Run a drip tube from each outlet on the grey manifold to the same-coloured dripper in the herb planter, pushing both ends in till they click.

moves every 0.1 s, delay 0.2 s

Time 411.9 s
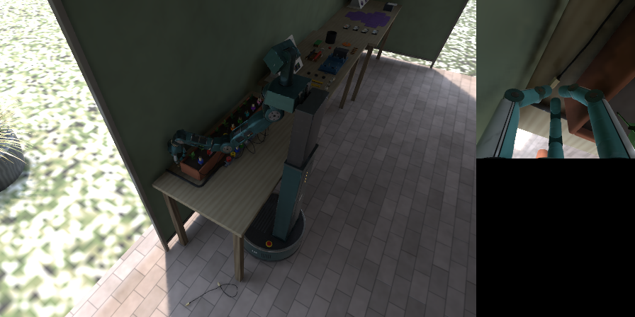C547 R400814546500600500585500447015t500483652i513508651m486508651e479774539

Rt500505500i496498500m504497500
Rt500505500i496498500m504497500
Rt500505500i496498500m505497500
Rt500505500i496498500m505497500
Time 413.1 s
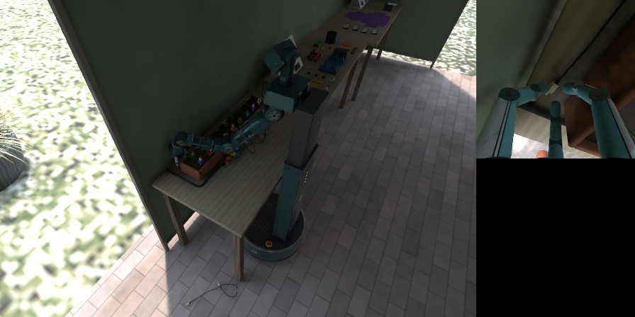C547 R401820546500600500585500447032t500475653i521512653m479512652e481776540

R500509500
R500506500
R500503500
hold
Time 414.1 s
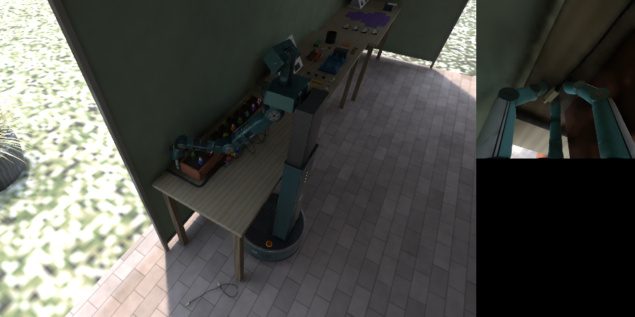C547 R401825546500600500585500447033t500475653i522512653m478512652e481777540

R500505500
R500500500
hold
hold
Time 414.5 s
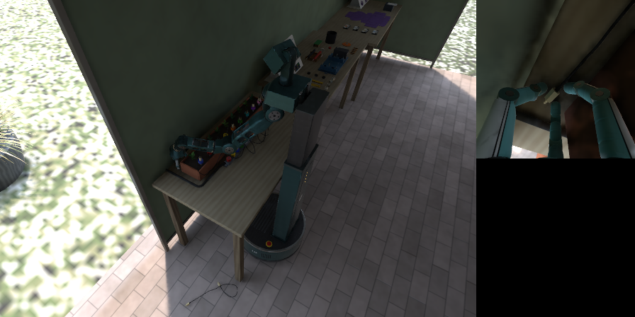C547 R401826546500600500585500447033t500475652i522512652m478512652e481777540

hold
hold
hold
Rt500503500i497498500m502499500
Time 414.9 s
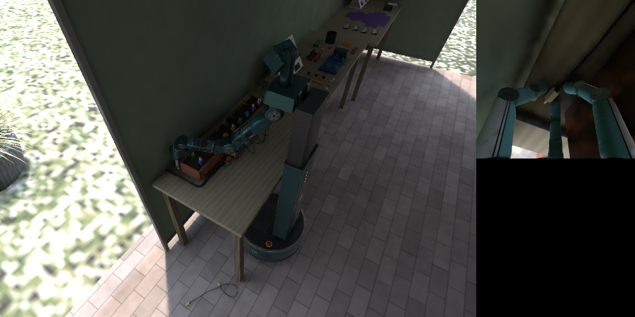C547 R401825546500600500585500447033t500475652i522512653m478512652e481777540

R500501500t500505500i496497500m504498500
R501501500t500505500i495497500
Rt500505500i495497500m504498500
Rt500505500i495497500m504498500
Rt500505500i495497500m504498500
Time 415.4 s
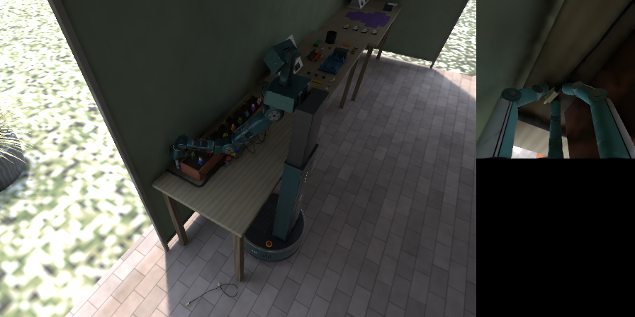C547 R401825546500600500585500447026t500479652i518511653m481511652e482777540

Rt500501500i495497500m504498500
Rt500509496i489493494m511494495
Rt500524487i472484480m527484481
Rt500522489i477487484m523486485
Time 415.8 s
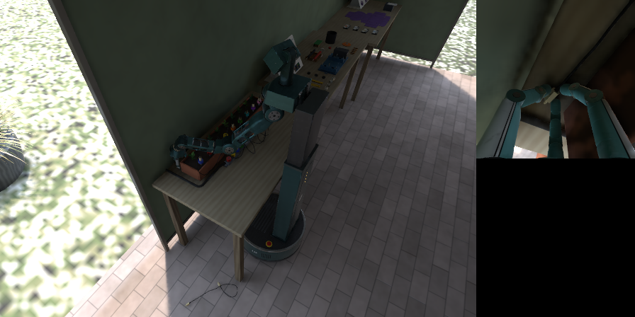C547 R402825546500600500585500447019t500482653i515509653m484509653e482777540

Rt500516492i485491490m515492491
Ri487492492m512493493
Rt500518491i486492491m513492492
Ri485491490m514492491
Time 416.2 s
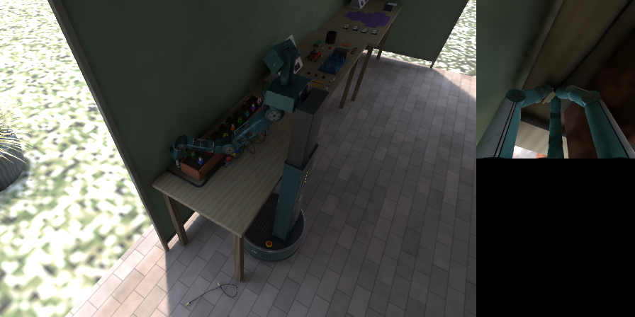C547 R401825546500600500585500447009t500483653i509505650m491505649e482777540

Rt500519490i484491489m515491490
Rt500520489i483490488m516491489
Rt500521489i482490487m517490488
R499499500
R499495500t500522488i480489486m519489487
R499489501t500523487i480488485m519489486
R499483501t500524487m520488486
R499476501t500525486i479488484m520488485
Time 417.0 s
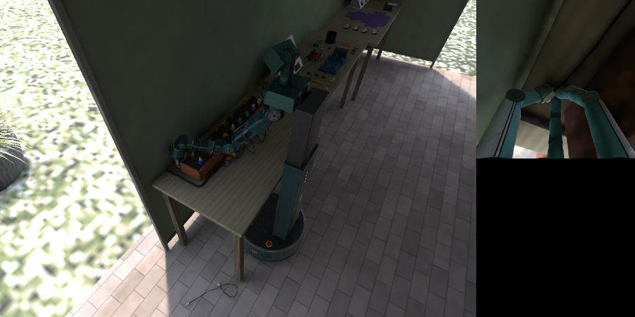C547 R401825546500600500585500447008t500483653i508504649m491505649e481777540

R500474500t500526485i479488483m521488484
R500483500t500527484i478487482m522487482
Rt500528484i477487481m523487482
Rt500528483i476486480m524486480
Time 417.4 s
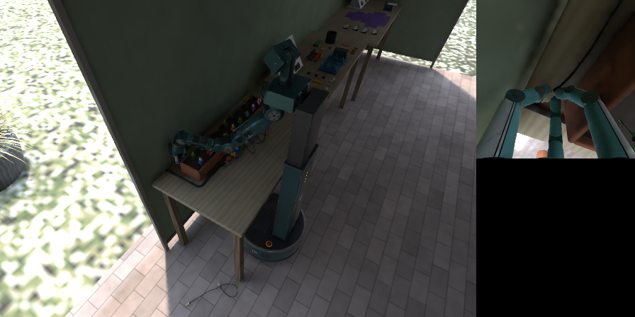C547 R401816547500600500585500447007t500482653i507504649m492505649e480775540

hold
hold
R500499500
R500496500e500497500
R500491500e500492500
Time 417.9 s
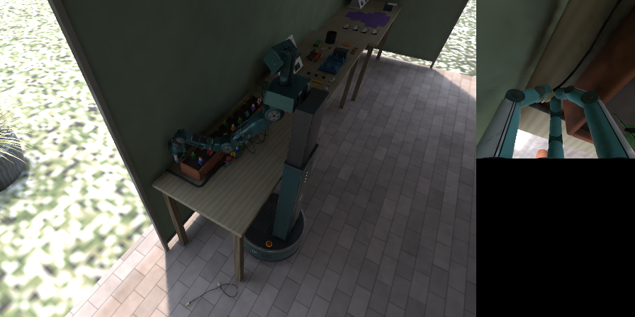C547 R401814547500600500585500447006t500482653i506504649m492505649e479775540

R500485500e501485500
R500480500e500480500
R500476500e500478500
R500475500e499478500
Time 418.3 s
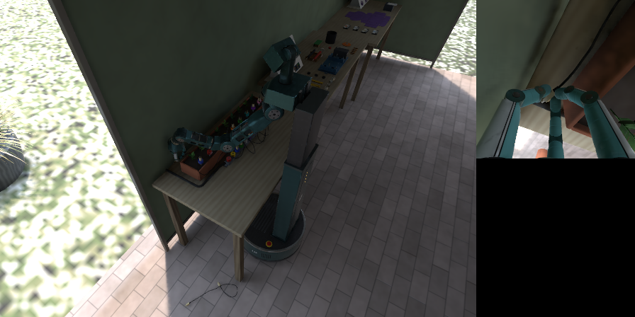C547 R401811547500600500585500447006t500482653i506504649m492505649e479772540

R500477500e500479500
R500479500e500479500
R500479500e500479500
R500478500e500479500
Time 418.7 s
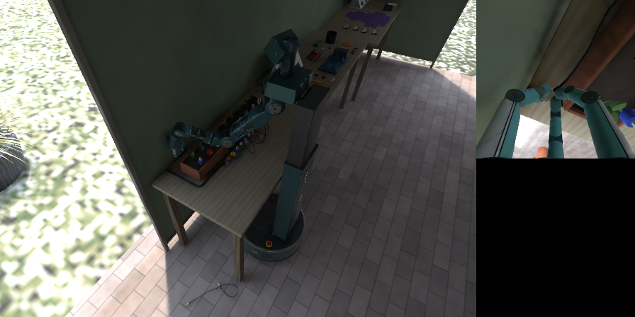C547 R401801547500600500585500447006t500482653i506504649m492505649e479763540

R500479500e501480500
R500481500e501480500
R500480500e501480500
R500481500e501480500
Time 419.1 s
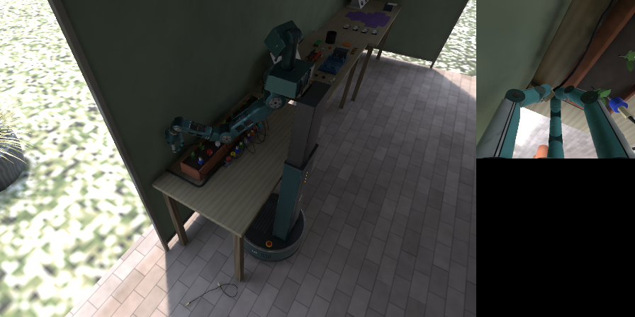C547 R401792547500600500585500447006t500482653i506504649m492505649e479754540

R500480500e500480500
R500480500e500480500
R500479500e500480500
R500480500e501480500
